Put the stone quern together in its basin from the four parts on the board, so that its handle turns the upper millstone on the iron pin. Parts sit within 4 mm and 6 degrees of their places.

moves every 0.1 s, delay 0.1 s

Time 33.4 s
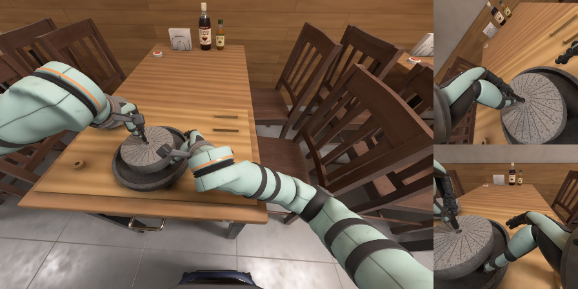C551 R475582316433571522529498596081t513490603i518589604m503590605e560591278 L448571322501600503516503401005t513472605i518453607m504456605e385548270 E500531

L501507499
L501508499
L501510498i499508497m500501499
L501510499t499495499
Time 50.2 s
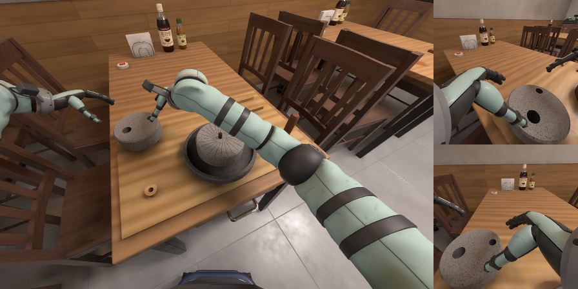C551 R452573349429571496494500600081t513490603i518589604m503590605e547565290 L412573347571571504506500400081t513510603i518411604m504410605e379569253 E500531

hold
hold
hold
hold
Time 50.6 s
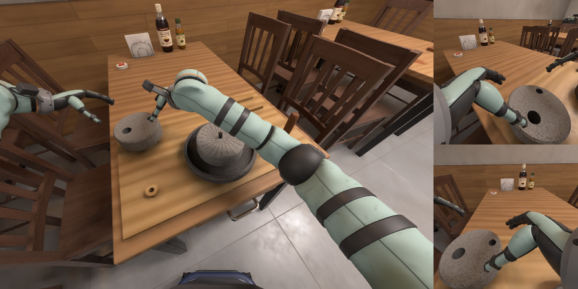C551 R451573349429570496494500600081t513490603i518589604m503590605e545565290 L412573347570571504506500400081t513510603i518411604m504410605e378569253 E500531

hold
hold
hold
hold
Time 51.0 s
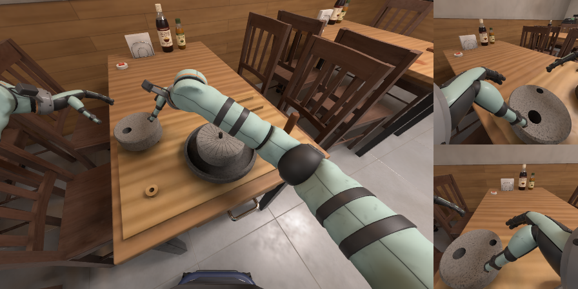C551 R451573349429571496494500600081t513490603i518589604m503590605e545565290 L412573347571571504506499400081t513510603i518411604m504410605e378570253 E500531

hold
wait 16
R501506497 L501506496
R501515495500499500500 L501515494500499500500
R500524494 L502523492
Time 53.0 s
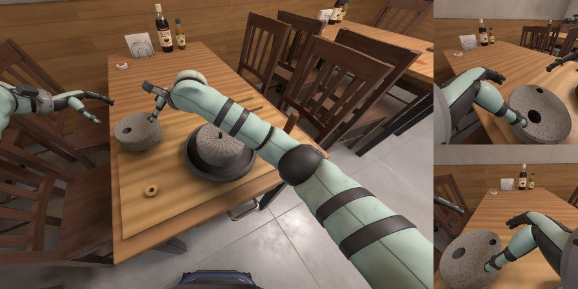C551 R451575349429570496494500600081t513490603i518589604m503590605e545565290 L412574346570571504506500400081t513510603i518411604m504410605e378570252 E500531

R500529494500499500500 L502528491501499500500
R500529495 L502530494501499500500
R500526497 L502527497500499500500
R499520498 L503520498
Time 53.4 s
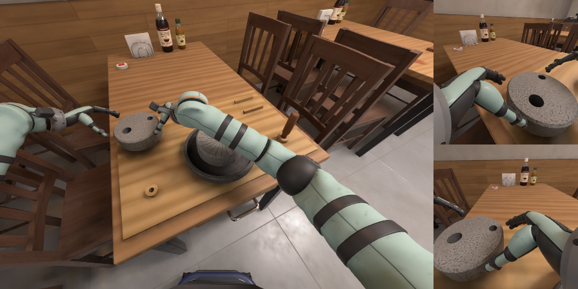C551 R451587347429571495492500600081t513490603i518589604m503590605e546573287 L412587344571571506508500400081t513510603i518411604m504410605e379578247 E500531

R497512498 L505512499
R495505498 L507505499
R493501498 L509501499
R493499498 L509499500
